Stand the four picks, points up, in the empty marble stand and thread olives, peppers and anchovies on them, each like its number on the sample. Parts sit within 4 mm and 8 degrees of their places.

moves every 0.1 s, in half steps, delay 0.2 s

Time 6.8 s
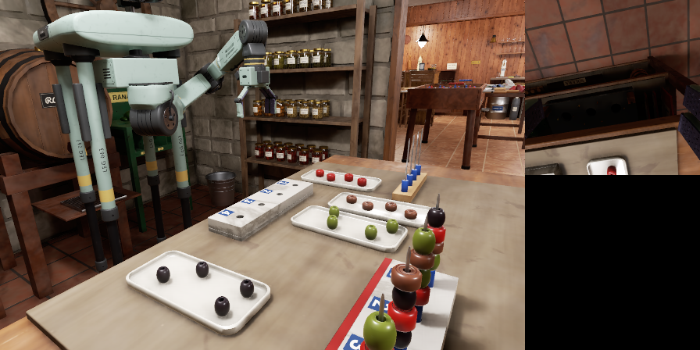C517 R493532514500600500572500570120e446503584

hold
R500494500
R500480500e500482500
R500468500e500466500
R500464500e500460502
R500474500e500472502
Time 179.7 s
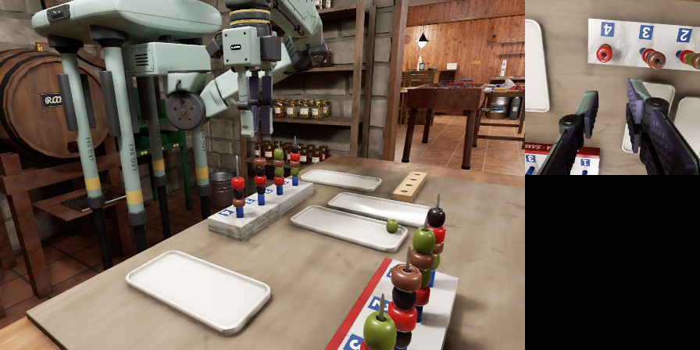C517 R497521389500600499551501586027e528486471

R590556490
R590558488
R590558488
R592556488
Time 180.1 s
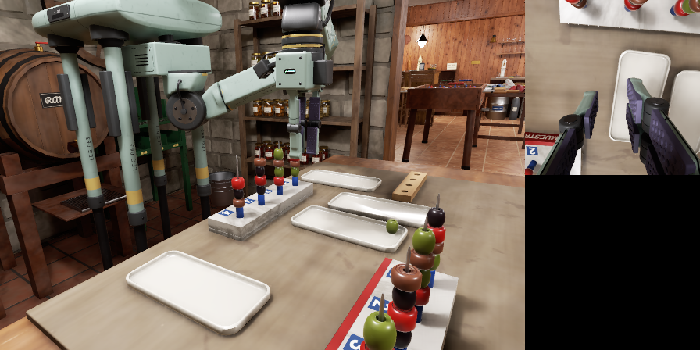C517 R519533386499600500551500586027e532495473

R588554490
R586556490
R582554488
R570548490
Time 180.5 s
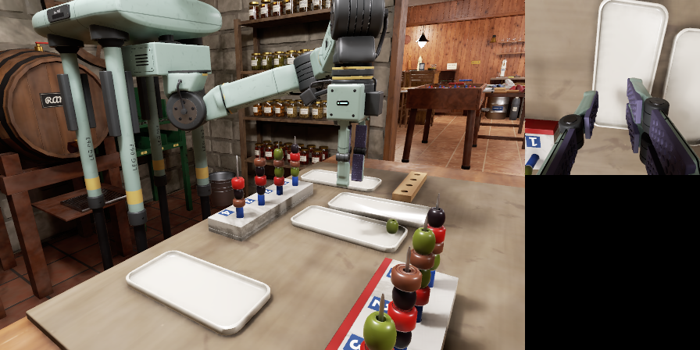C517 R537544384499600500551500586027e533501472

R554540492
R536532496
R522522496
R510510498
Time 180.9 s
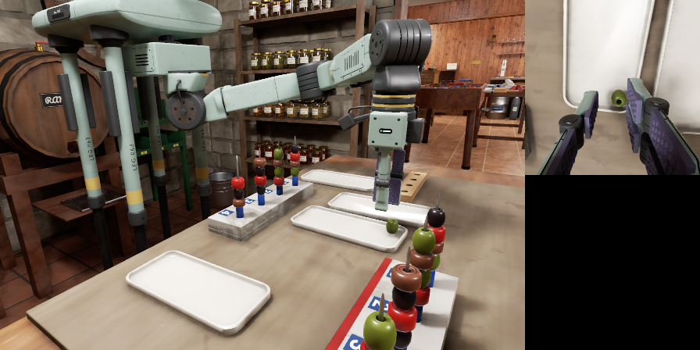C517 R552554382499600500551500586027e534507469

hold
R500502500
hold
hold
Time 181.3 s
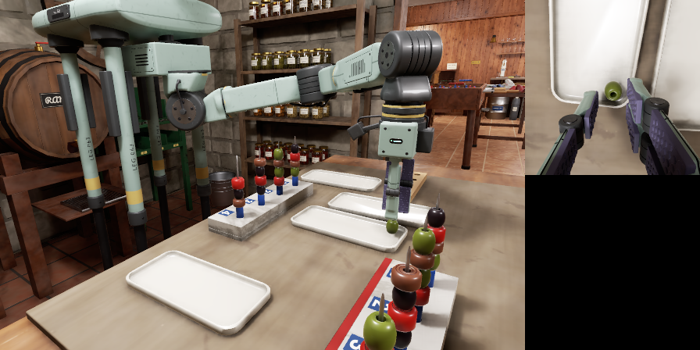C517 R555557381499600500551500586027e534508469

R500506500
R500514500
R500524500
R500526500
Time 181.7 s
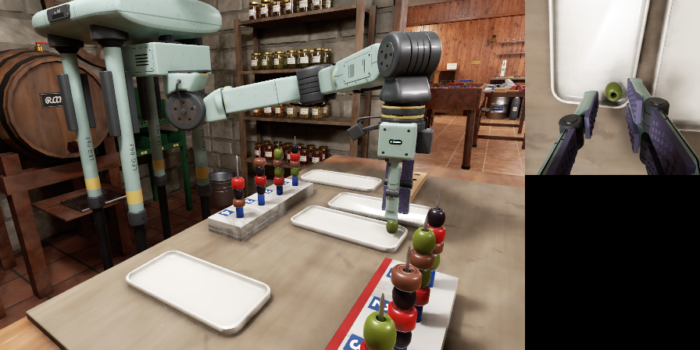C517 R555558381500600500551500586027e534509469

R500522500
R500514500
hold
R500502500
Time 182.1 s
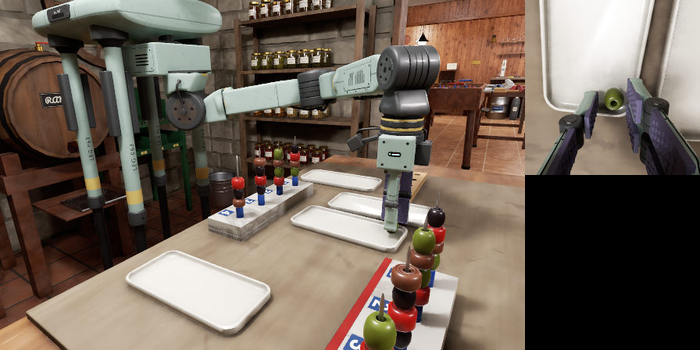C517 R555563381500600500551500586027e535511469

R500502500500500500488
hold
R500500500
hold
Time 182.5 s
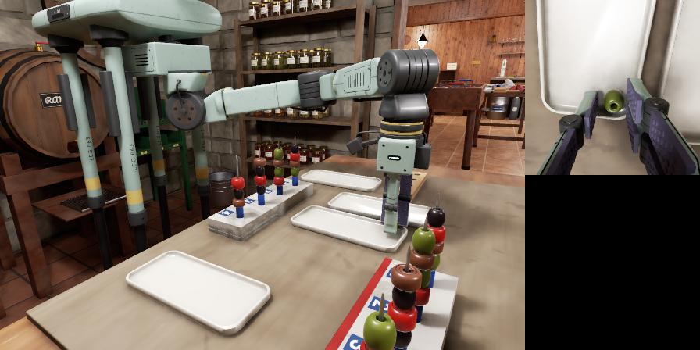C517 R555563381500600500551500586026e535511469

hold
hold
R498486500
R494470502
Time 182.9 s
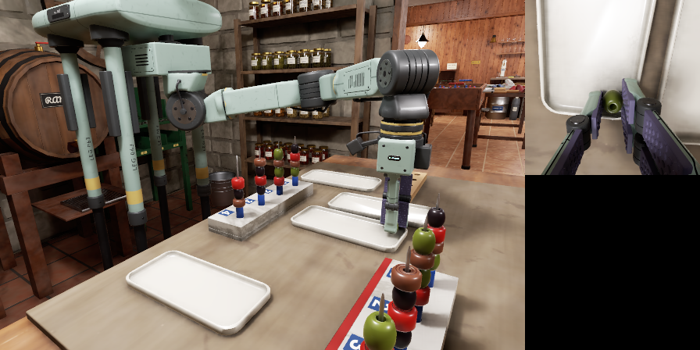C517 R555563381500600500551500586018e535511469

R472452504
R446444506
R424442510
R412446510
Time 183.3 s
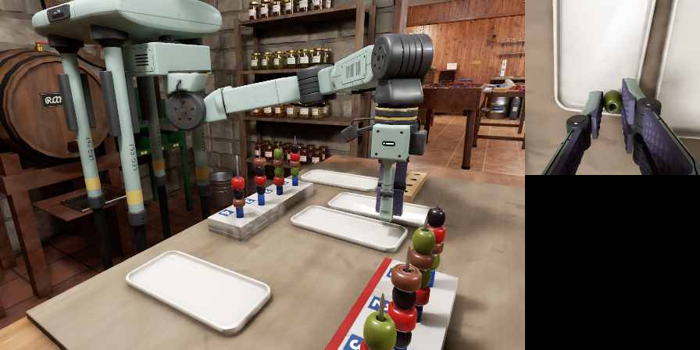C517 R550556382500600500551500586018e535508470

R406450512
R402452512
R402454512
R404454512
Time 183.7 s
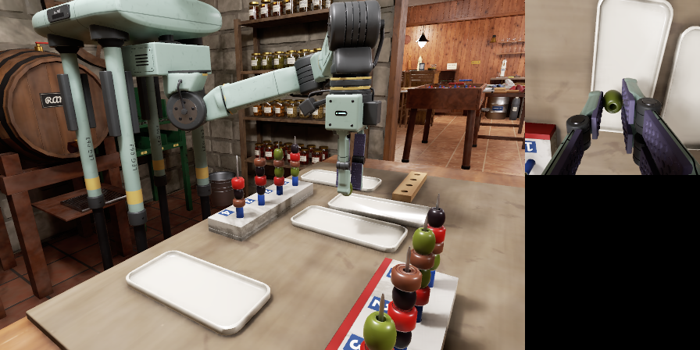C517 R529543385501600500551500586018e533500474

R402454512
R402454512
R402454510
R406456510e482460484
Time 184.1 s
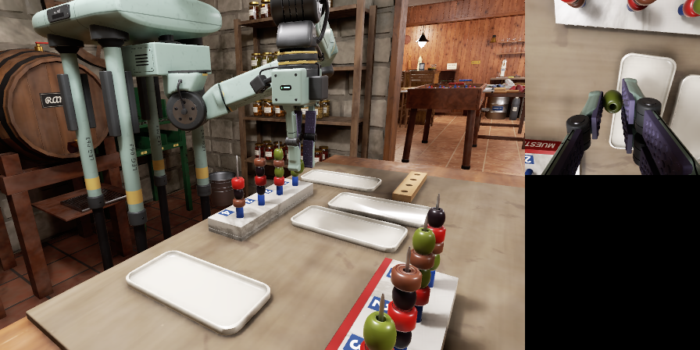C517 R511535387501600500551500586018e532495473

R416464510
R432474508
R452486504
R468494502
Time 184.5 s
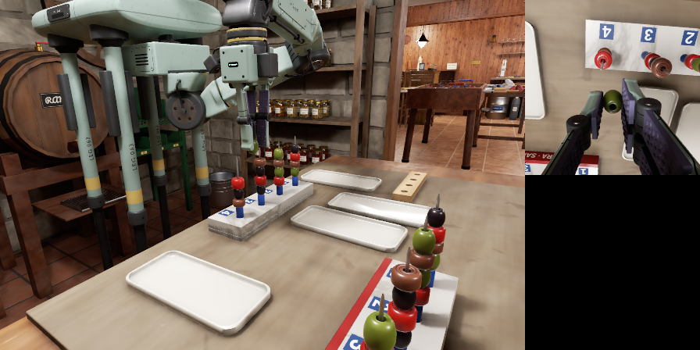C517 R492526390501600500551500586018e528487470

hold
R496500500
hold
hold
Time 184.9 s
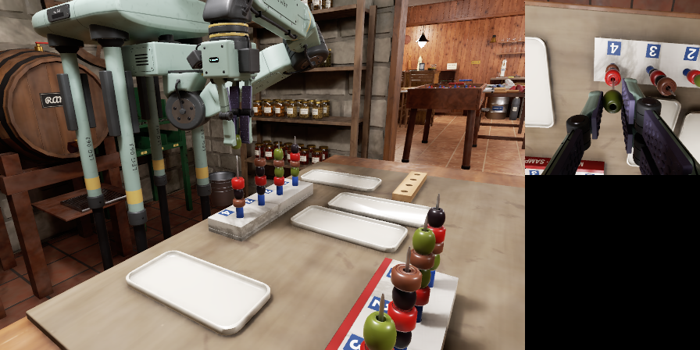C517 R487525390500600500551500586018e527485468

R500506500
R500514502
R500518502
R500520500
R500528500
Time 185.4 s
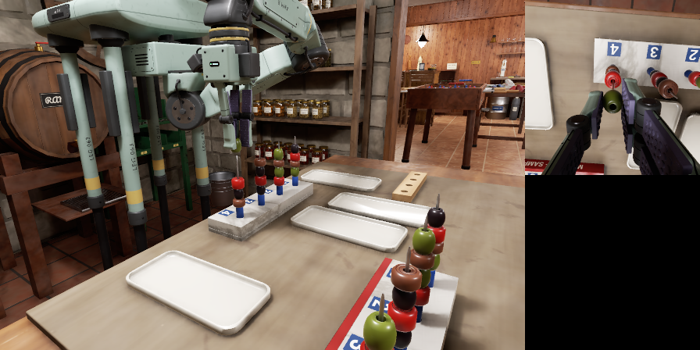C517 R487527390500600500551500586018e528486469

R500536500
R500538500
R500534500
R500526500
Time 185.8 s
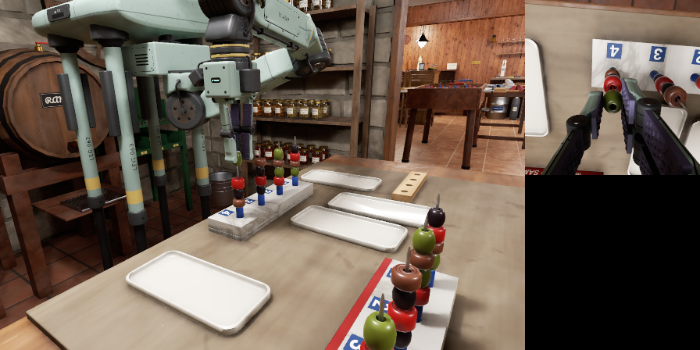C517 R487533390500600500551500586018e529489469

R500518500
R500510500
hold
hold
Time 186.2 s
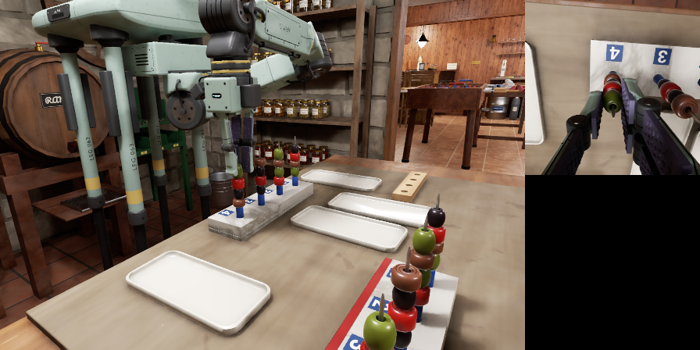C517 R487539390500600500551500586018e530491469

R500500500500500500510
hold
hold
hold
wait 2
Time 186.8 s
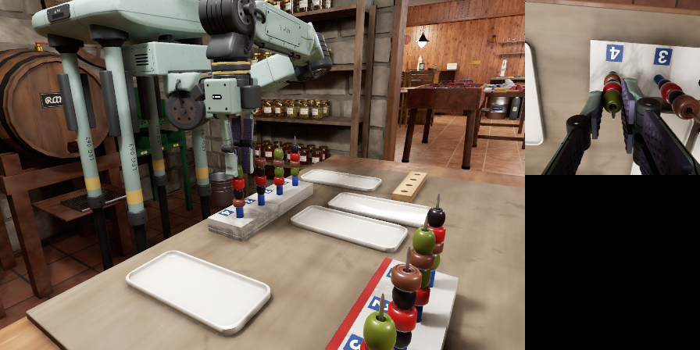C517 R487539390500600500551500586019e530491469

R500498500
R500488500
R500476500500500500540
R500456500500500500540
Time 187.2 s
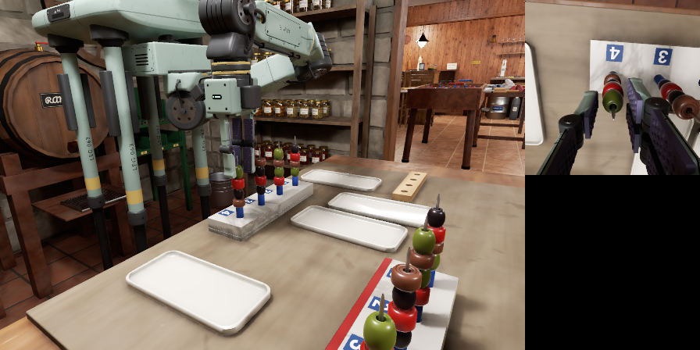C517 R487539390500600500551500586028e530491469

R498440500500500500540
R500430500500500500540
R500426500500500500540
R500434500500500500540
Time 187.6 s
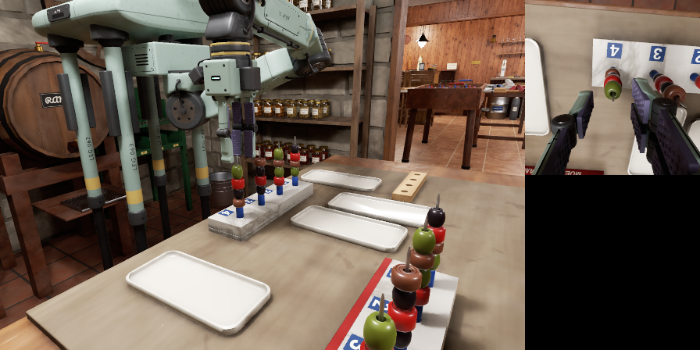C517 R487528390500600500551500586045e527486468

R500448500500500500540
R500468500500500500540
R500482500500500500540
R500494500500500500535
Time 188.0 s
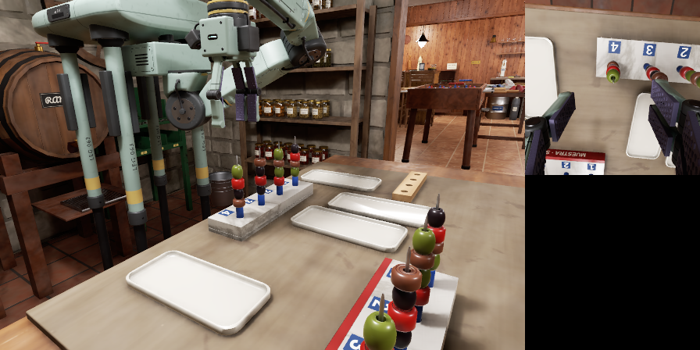C517 R487516390500600500551500586076e525482468

hold
hold
hold
hold
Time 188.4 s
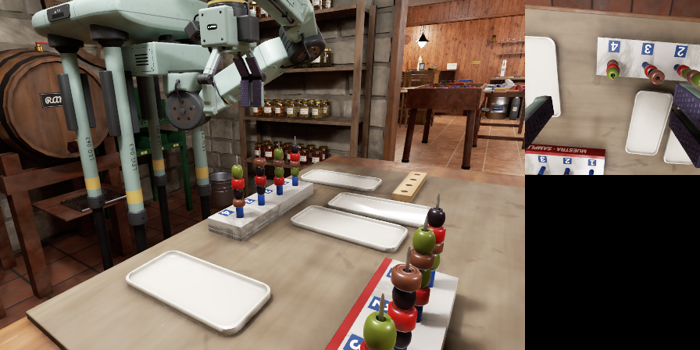C517 R487514390500600500551500586111e525481468

hold
hold
hold
hold
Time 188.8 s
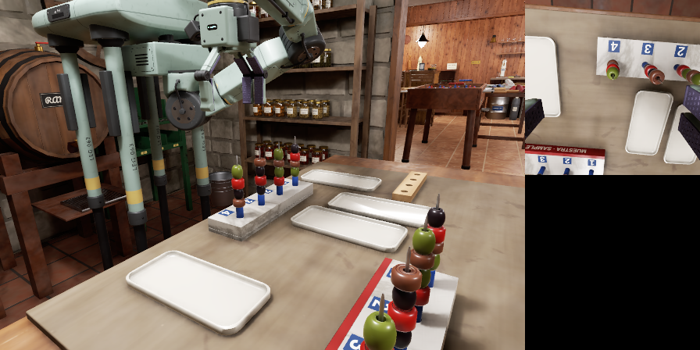C517 R487514390500600500551500586120e525481468

hold
hold
hold
hold
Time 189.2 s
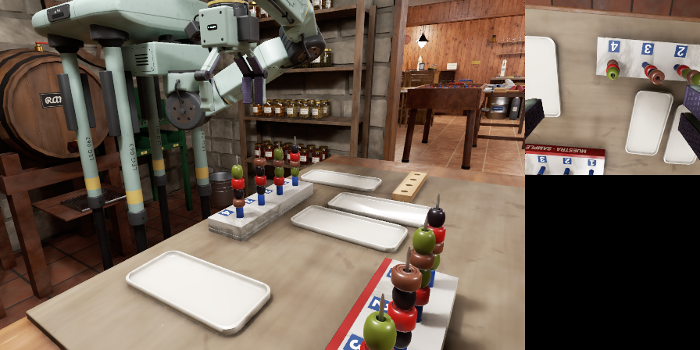C517 R487514390500600500551500586120e525481468

hold
hold
hold
hold
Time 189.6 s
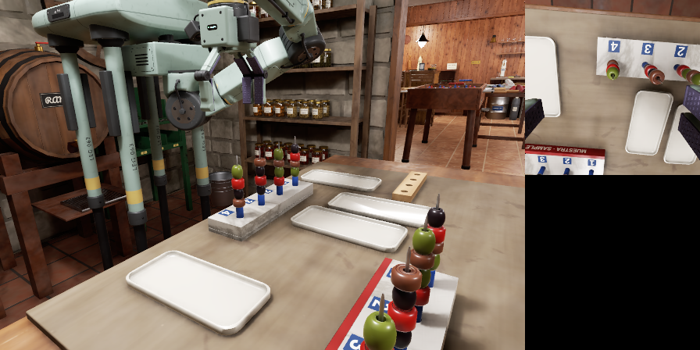C517 R487514390500600500551500586120e525481468

done
